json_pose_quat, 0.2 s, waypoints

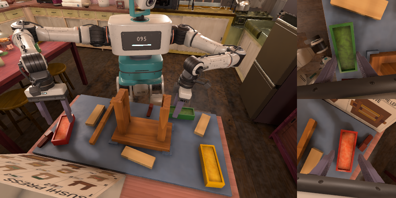R 452 -384 83, 14 0 -99, 5 -100 1, 74. L 412 147 48, -3 -14 -99, 97 -24 0, 58. Base. Camera 906 -54 582, -74 9 -67, 11 99 2
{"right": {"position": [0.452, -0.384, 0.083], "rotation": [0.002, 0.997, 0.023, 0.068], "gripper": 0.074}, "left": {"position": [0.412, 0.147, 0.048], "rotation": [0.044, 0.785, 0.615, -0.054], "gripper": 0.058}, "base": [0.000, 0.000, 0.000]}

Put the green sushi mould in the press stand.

{"right": {"position": [0.452, -0.384, 0.084]}, "left": {"position": [0.413, 0.138, 0.081], "rotation": [0.044, 0.788, 0.612, -0.054], "gripper": 0.046}}
